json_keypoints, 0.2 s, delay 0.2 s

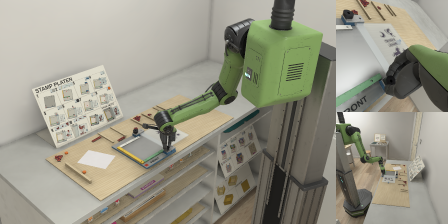R 244 -431 52, -1 3 -100, -57 -82 -2, 18, tips 15 31 124, 24 63 125, 6 64 125, -10 42 56. Base. Camera 802 947 1067, -33 -81 -49, -93 37 2
{"arm": {"points": [245.7, -435.6, 171.6, 255.2, -416.0, 52.1, 233.5, -446.9, 51.3], "thumb": [14.7, 30.9, 123.9], "index": [23.6, 63.1, 125.3], "middle": [6.2, 64.2, 125.3], "ring": [-9.9, 41.7, 56.4]}, "base": [0.0, 0.0, 0.000]}

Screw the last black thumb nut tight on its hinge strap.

{"arm": {"points": [239.5, -401.6, 168.4, 254.4, -425.4, 51.1, 232.6, -432.4, 52.0], "thumb": [16.0, 46.2, 119.0], "index": [21.9, 53.9, 122.3], "middle": [6.1, 56.8, 122.3], "ring": [-9.9, 42.4, 55.8]}}
